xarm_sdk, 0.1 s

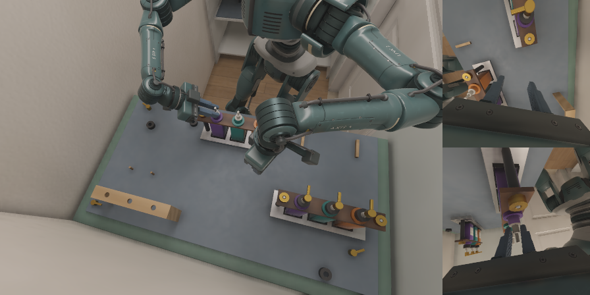R 416 112 177, -62 47 -63, -61 -79 1, 18. L 439 359 245, 0 0 -100, 99 13 0, 50. Base. Camera 608 463 783, -19 -36 -91, -77 64 -9
right.set_servo_cartesian([416.2, 111.6, 177.4, 179.1, 51.1, -38.1])
right.set_gripper_position(141)
left.set_servo_cartesian([439.4, 359.1, 245.4, 180.0, -0.2, 97.7])
left.set_gripper_position(384)
base.move(0.0, 0.0, 0.0)

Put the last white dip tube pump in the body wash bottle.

right.set_servo_cartesian([416.1, 111.8, 177.5, 179.1, 51.1, -38.1])
right.set_gripper_position(210)
left.set_servo_cartesian([439.5, 359.2, 245.4, 180.0, -0.2, 97.7])
base.move(0.0, -0.1, 0.0)
